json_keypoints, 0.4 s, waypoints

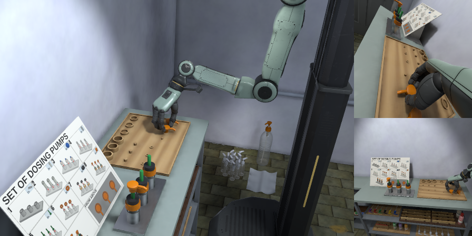R 521 76 38, 0 0 -100, 63 78 0, 30, tips 19 30 149, 31 78 150, 8 79 150, -13 48 80. Camera 267 1446 883, 13 -86 -50, -98 -17 4
{"arm": {"points": [520.7, 75.8, 157.9, 505.1, 56.5, 37.9, 536.5, 95.1, 37.9], "thumb": [19.3, 29.8, 149.0], "index": [30.6, 78.1, 150.0], "middle": [8.1, 79.1, 149.8], "ring": [-13.2, 48.2, 79.5]}}

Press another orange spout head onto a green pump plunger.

{"arm": {"points": [520.8, 75.7, 158.5, 510.8, 63.4, 38.5, 531.0, 88.1, 38.5], "thumb": [20.3, 46.0, 145.6], "index": [29.6, 70.0, 147.9], "middle": [8.1, 73.9, 147.5], "ring": [-13.2, 48.2, 74.0]}}
